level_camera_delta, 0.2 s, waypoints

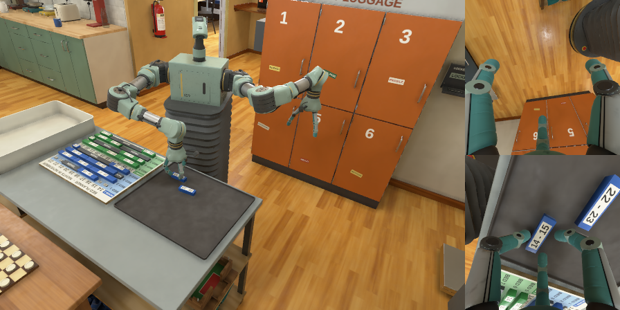R -213 861 1091, 0 100 0, -51 0 -86, 46, tips 0 -31 147, 27 16 147, -27 15 146. L 388 648 1227, 0 100 0, -98 0 21, 142, tips 0 82 147, 71 -41 147, -71 -41 147. Base. Camera 904, 3 56 83, 100 -6 0

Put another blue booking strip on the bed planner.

R500521499499498499474t500511499i489493499m509494499 L499500500500500500500 B500500500
